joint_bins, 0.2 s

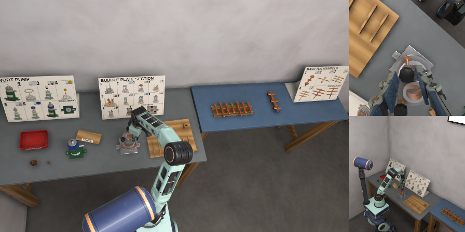R joints 43 25 53 112 155 -54 150, 462 8 187, 0 0 -100, -80 61 0, 34. Torso joints 353. Base. Camera -142 161 1598, 44 -25 -86, -20 -96 18

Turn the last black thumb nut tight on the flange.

129 131 131 127 124 125 113 62 128 128 128 128
